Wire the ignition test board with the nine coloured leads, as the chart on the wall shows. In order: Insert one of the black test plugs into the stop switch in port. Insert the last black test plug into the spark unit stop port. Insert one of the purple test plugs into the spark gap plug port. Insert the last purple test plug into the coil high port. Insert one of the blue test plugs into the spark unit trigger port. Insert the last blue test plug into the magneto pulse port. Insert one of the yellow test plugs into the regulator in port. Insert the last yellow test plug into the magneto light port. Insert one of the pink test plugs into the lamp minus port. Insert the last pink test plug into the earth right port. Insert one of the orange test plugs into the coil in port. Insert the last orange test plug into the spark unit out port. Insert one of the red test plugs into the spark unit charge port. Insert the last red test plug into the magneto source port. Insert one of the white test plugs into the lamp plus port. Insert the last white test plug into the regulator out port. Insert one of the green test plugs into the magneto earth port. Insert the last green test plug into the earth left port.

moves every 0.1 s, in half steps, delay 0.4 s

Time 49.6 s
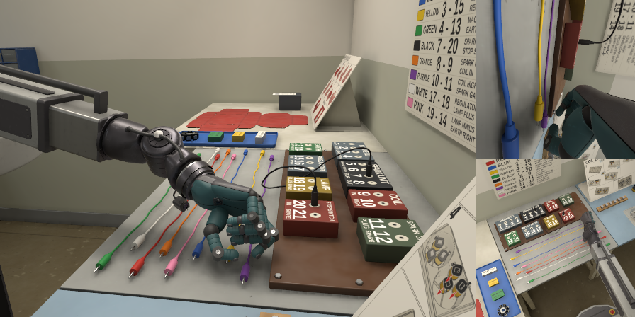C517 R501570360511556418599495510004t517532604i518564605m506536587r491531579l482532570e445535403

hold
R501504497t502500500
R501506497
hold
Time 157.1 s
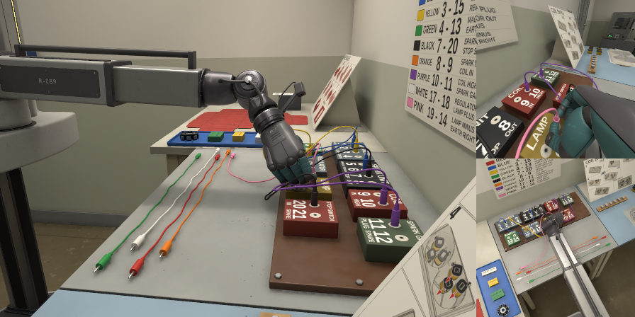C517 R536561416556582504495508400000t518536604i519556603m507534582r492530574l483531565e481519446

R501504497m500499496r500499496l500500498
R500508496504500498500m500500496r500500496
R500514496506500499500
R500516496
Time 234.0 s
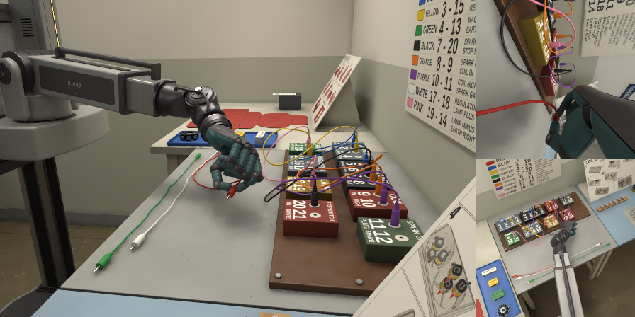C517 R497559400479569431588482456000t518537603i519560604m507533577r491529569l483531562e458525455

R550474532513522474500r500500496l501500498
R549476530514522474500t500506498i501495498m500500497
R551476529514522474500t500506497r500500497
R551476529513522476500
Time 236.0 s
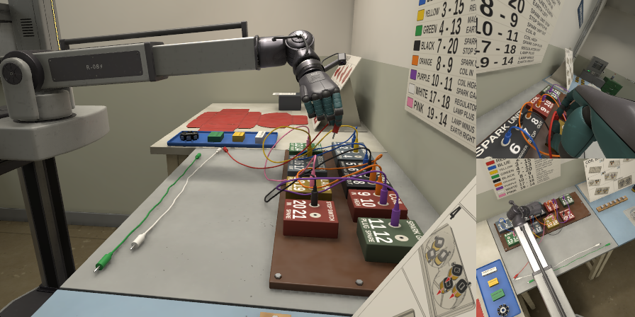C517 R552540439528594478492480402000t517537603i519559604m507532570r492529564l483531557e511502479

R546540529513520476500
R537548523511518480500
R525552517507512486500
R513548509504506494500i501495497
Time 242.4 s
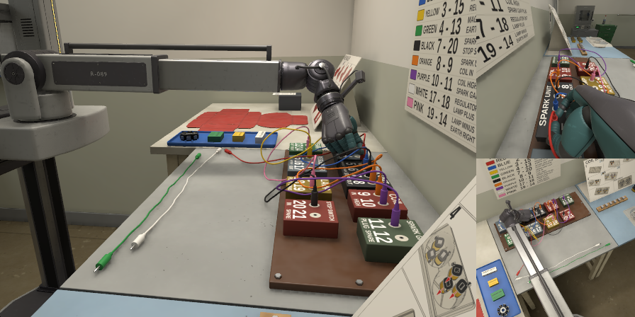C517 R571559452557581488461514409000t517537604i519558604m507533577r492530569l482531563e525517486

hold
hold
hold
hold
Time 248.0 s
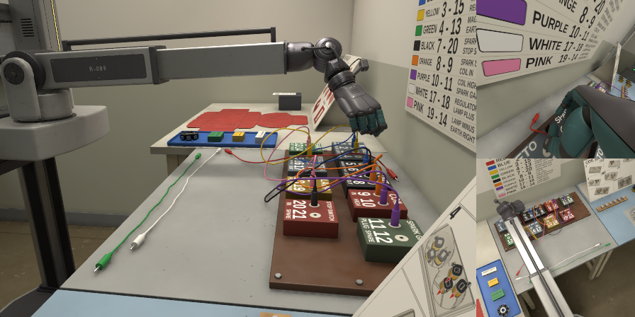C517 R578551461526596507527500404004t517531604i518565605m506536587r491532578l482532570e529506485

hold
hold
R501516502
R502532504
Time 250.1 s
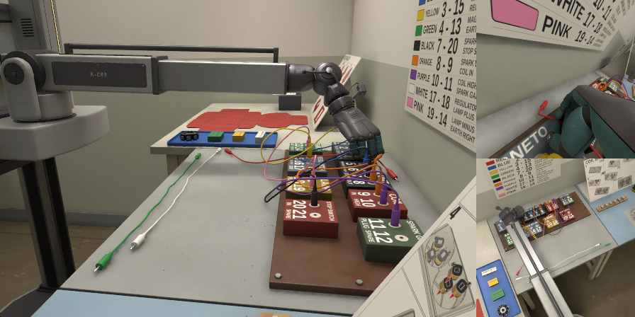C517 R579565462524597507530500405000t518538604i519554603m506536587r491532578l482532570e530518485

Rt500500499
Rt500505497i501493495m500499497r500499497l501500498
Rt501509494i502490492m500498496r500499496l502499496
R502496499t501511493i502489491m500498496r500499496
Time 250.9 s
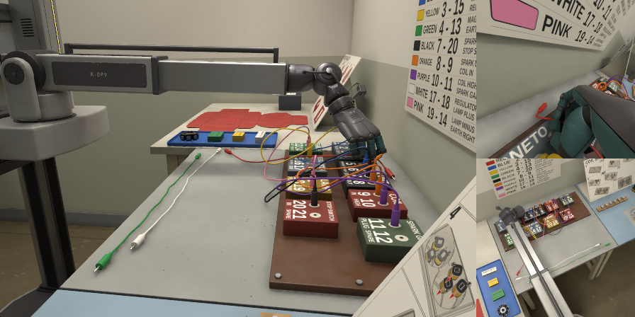C517 R579565462524597507530500405000t518540603i521551602m506535584r491531575l482531567e530518485

R496402495m500499496r500499496l501500497
R490400493m500499496r500499496l501500497
R487410491m500499496r500499496l500500498
R484420490t501506497i501494496m500500496r500500496
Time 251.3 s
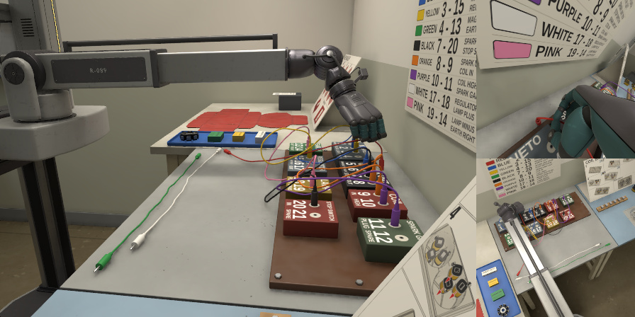C517 R579553462524597507530500405000t518540603i521551602m507533579r491530571l483530562e529509485

R486436489t501505497i501495496m500500497r500500496l500501499
R490456492m500500497
R494478496m500501498r500500497
R499492498
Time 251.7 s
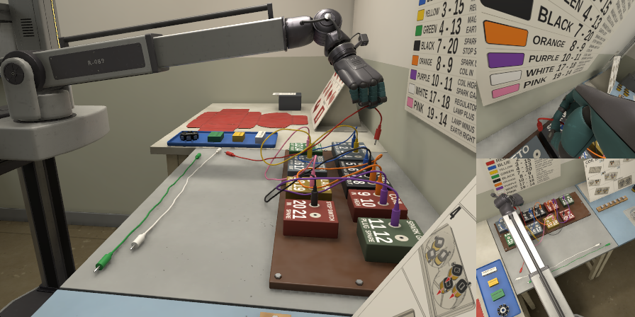C517 R576532460524597508530500405000t517540603i520551603m507532574r492528567l483530558e528491484

hold
hold
hold
hold
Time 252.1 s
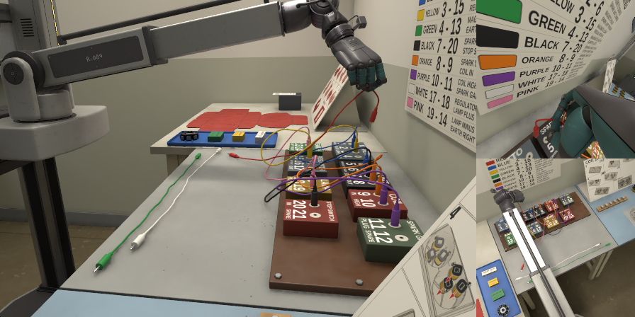C517 R574524459524597508530500405000t518540603i521551602m507532570r492529565l483531557e526482483

hold
hold
hold
hold
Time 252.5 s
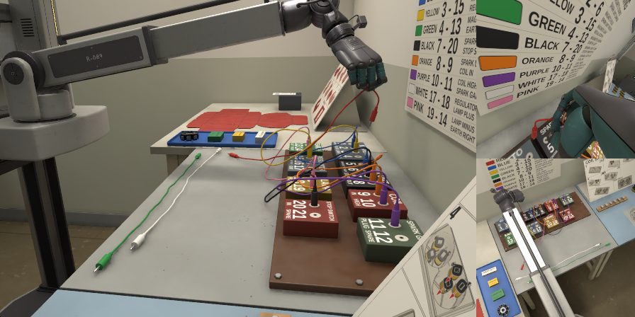C517 R574524459524597507530500405000t518540603i521551602m507533570r492529565l483531557e526482483

hold
hold
hold
hold
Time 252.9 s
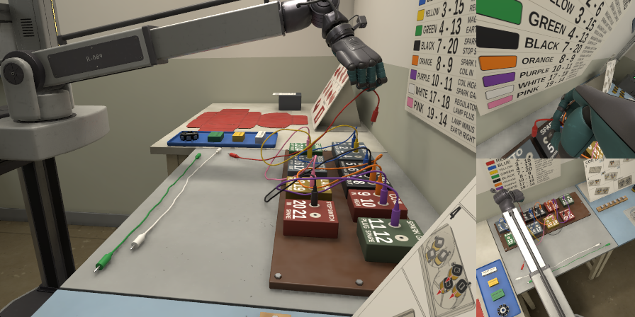C517 R574524459524597507530500405000t518540603i521551602m507533570r492529565l483531557e526482483

hold
hold
hold
hold
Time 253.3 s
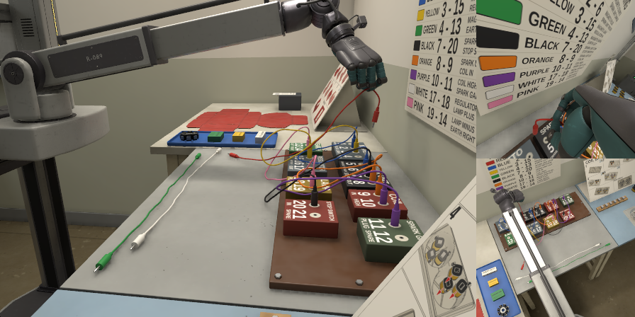C517 R574524459524597507530500405000t518540603i521551602m507533570r492529565l483531557e526482483

hold
hold
hold
hold
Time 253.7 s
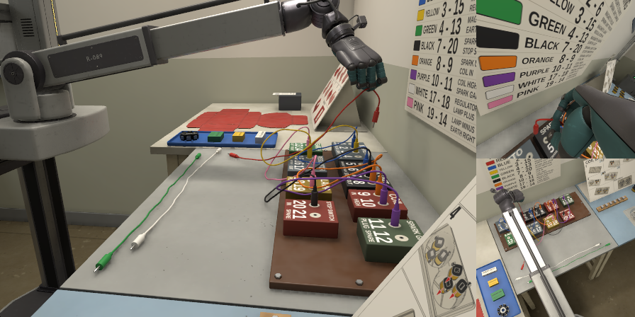C517 R574524459524597507530500405000t518540603i521551602m507533570r492529565l483531557e526482483

hold
hold
hold
hold
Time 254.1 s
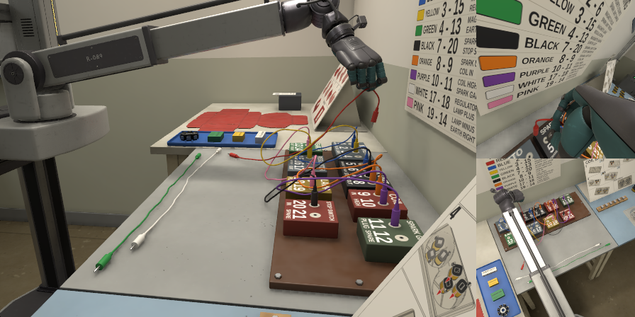C517 R574524459524597507530500405000t518540603i521551602m507533570r492529565l483531557e526482483

R473502490498492501500
R448504482497484503500
R425504475495478504500
R411504468494474507500t501506497i501494496
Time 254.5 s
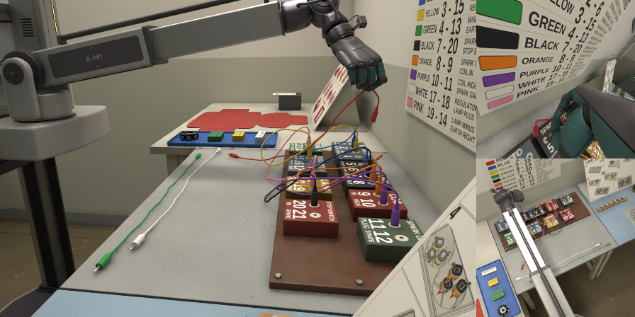C517 R574524459524597507530500405000t518540603i521551602m507533570r492529565l483531557e526482483

R400506464494472507500
R396508464494470507500t501507496i501493495
R396508466493470510500t501508496
R398506465493470510500t501509495i502492494
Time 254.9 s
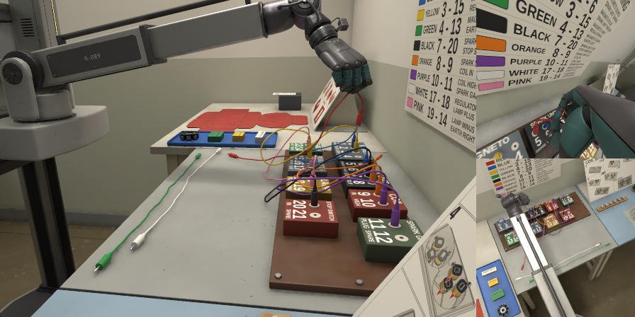C517 R562525455521598507543498410000t518540603i521551602m507533570r492529565l483531557e515483479

R396506466495470509500t502510494i502491493
R396506466495470509500t502511493i502490492
R398508465493470510500t502511493
R396508466493468510500
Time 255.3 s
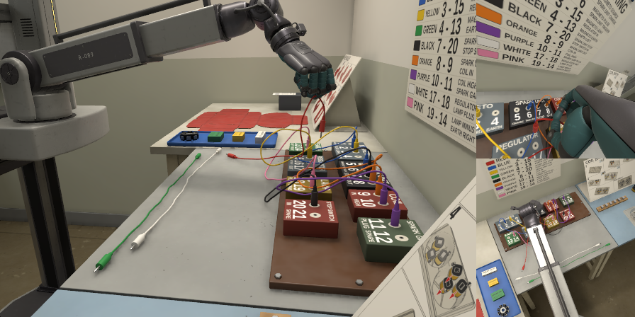C517 R539527447513599506562497422000t518540603i521551602m507533570r492529565l483531557e491485470

R396508466495468509500
R402510468495470509500
R412522470494474507500
R427538476496480506500
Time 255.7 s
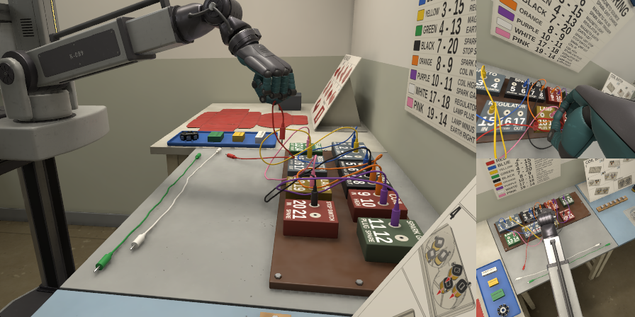C517 R516529440506600504579497438000t517540603i520551602m507533570r492529565l483531557e469486462

R457568487498488505500
R483592492
R493598484
R488590470
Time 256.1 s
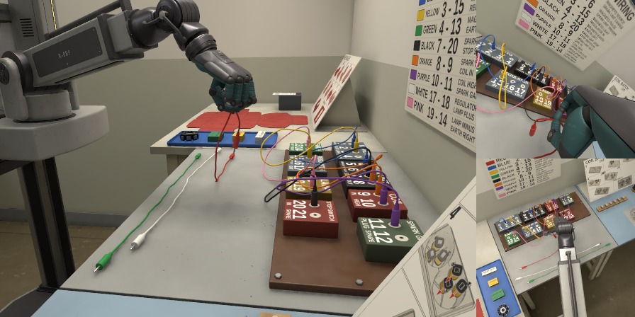C517 R495532433501600500590499457000t517540603i520551602m507533570r492529565l483531557e449488454

R479582450
R473574436
R472568438
R477562449498500501500
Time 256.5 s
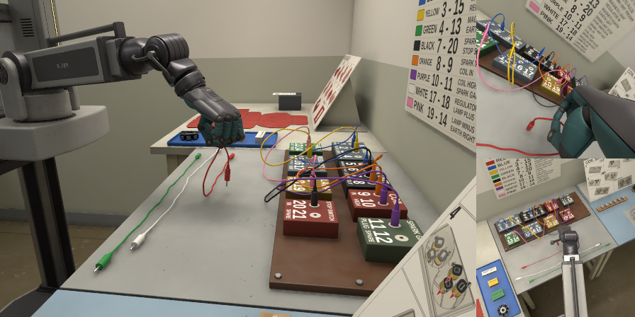C517 R490552430499600500592500460000t517540603i520551602m507533570r492529565l483531557e443502451

R484552461
R489538472
R496520486
Rt501509494i502491493r500500498l501500500
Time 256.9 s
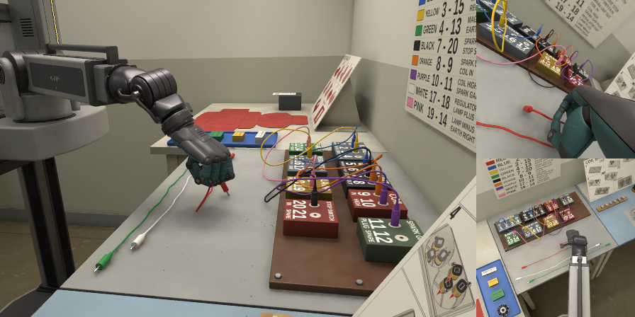C517 R485568417500600500592500460000t517540603i520551602m507533570r492529565l483531557e439515441

Rt501506497i501494496m500500499
R500500500t501505498i501495497
Ri501495496
hold
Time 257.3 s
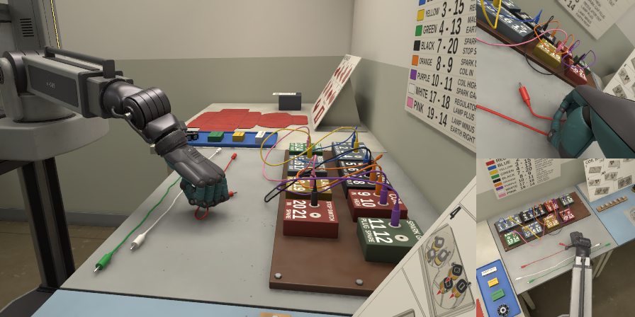C517 R483575412499600500592500460000t517540603i520551602m507533570r492529565l483531557e437522436

R502500499
hold
hold
Rl500500501
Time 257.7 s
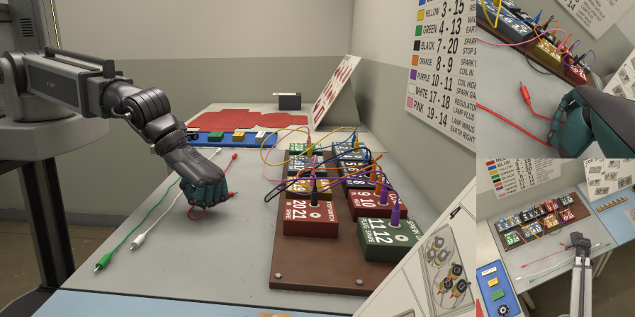C517 R483574412499600499592500460000t517540604i520551603m507533570r492529564l483531556e437522436

Rt501503498i501497498m500500502r500500501l500500502
Rt500498499i499505500m500500506r499501505l500500505
Rt500492500i498512502m500501513r499502511l500501509
Rt500492501i498514503m499502512r499502510l500501509
Rt501493502m499502507
Rt500497500i499504501m500501503r500501503
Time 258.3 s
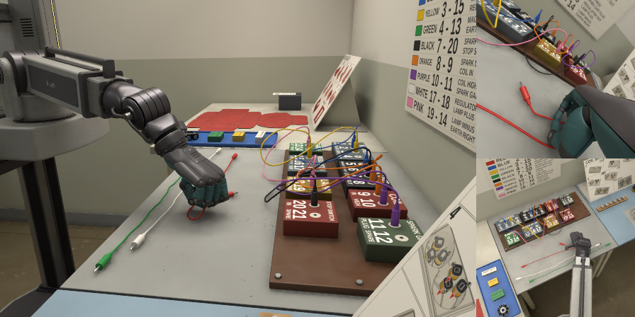C517 R483574412499600499592500460000t517539604i520551603m507533570r492529564l483531556e437522436

Rm500501503r500501502l500501502
R502500499m500501503l500501502
R502486499l500501504
R502464499m500501501
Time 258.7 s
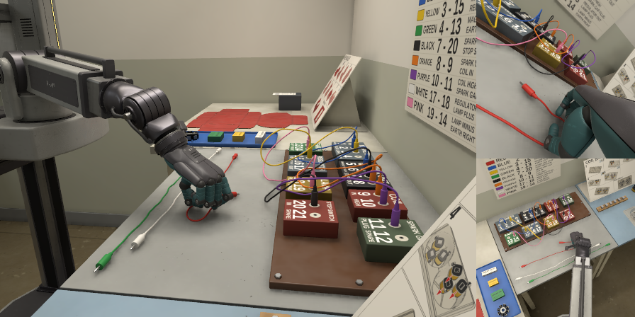C517 R483574412499600499592500460003t517531605i518565605m506534583r491531576l483532566e437522436

R502456499m500501501l500500502
R502458499
R502472499
Rl500500501
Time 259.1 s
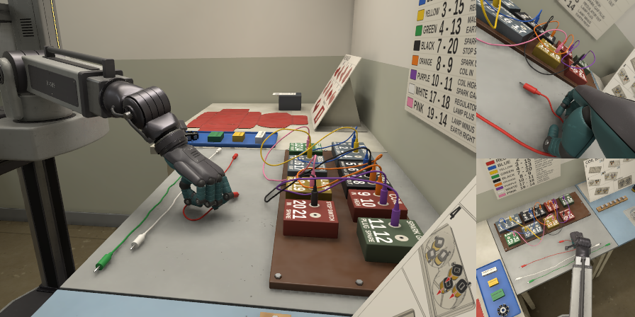C517 R483573412499600499592500460005t517530604i518566605m506535586r491532578l482532568e437521436

hold
hold
hold
hold
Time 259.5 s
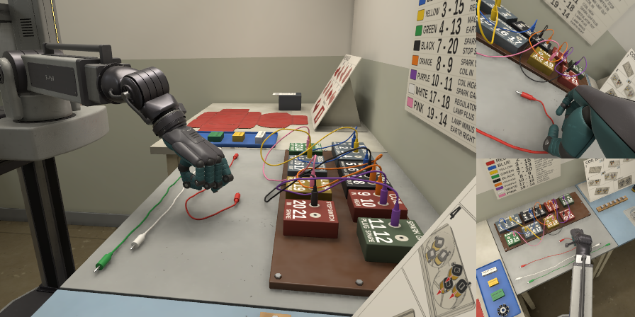C517 R483565412499600499592500460006t517530604i518566605m506536587r491532578l482532570e437514436

hold
R503502501
hold
R503500501
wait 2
R509502505507494497500
R518506511515488495500
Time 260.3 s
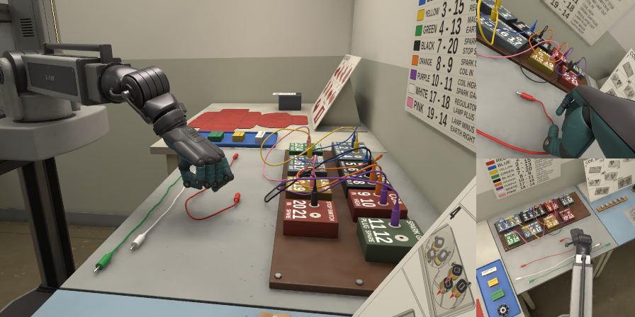C517 R483565412499600499592500460006t517530604i518566605m506536587r491532578l482532570e437514436

R527510516520484495500
R533510520525482493500
R537510523529480491500
R537510523529478491500
R533510520525480493500
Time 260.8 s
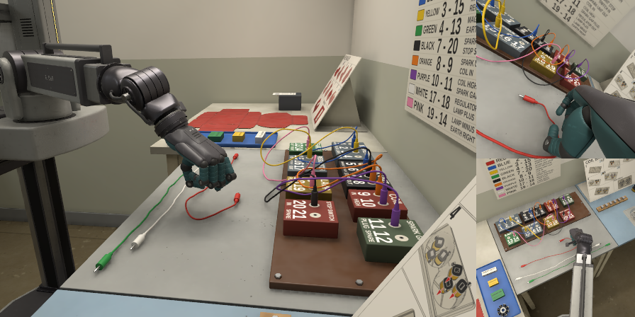C517 R485565414501600505593501464006t517530604i518566605m506536587r491532578l482532570e438515434

R530510517523482494500
R524506513520486495500
R516504510514490496500
R509502505
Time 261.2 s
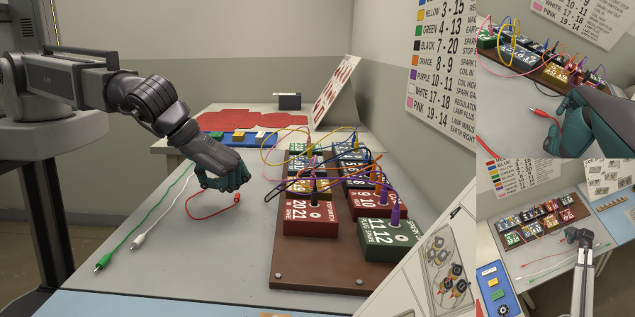C517 R492567419504597524598502479006t517530604i518566605m506536587r491532578l482532570e444518426

R503502501504498498500
hold
hold
R503520501498502501500
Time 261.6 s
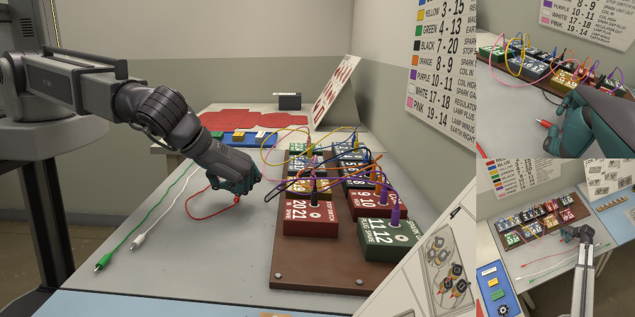C517 R497568423503592538600500490006t517530604i518566605m506536587r491532578l482532570e449522420

R503540501
R503544501
R502534499
R502520499
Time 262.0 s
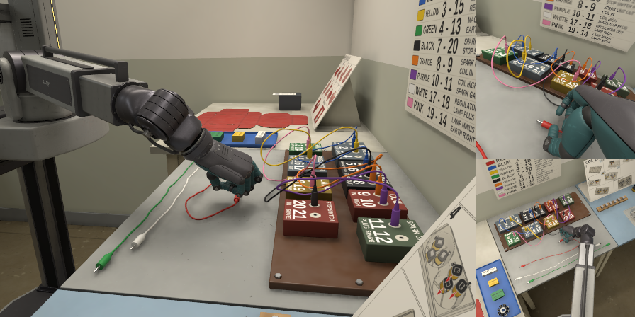C517 R497569423504592539600500491006t517530604i518566605m506536587r491532578l482532570e449523420

Rt500501501i500499501
Rt500504501i500496501
hold
Rt499504501i500496500
